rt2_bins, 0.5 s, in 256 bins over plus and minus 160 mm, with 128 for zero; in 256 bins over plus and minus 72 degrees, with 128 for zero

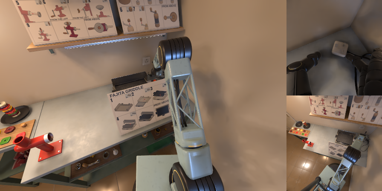R 979 33 24, 58 -9 -81, -12 -99 3, 78, tips 0 -54 176, 30 120 161, 0 48 178, -30 122 160. Base. Camera 20 201 703, 69 -2 -72, -3 -100 0

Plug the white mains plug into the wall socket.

0 128 128 128 128 128 128 147 128 129 128 128 127 129 128 130 128 128 127 129 128 128 128
